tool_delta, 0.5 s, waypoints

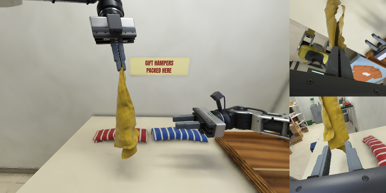R 116 201 288, -100 9 3, 3 0 100, 28. L -69 15 296, 16 96 -22, 94 -8 33, 2. Base. Head 0 20. Camera 448, 0 34 94, 100 0 0

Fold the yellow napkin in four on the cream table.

R496507506513499499500 L497499506502503511498
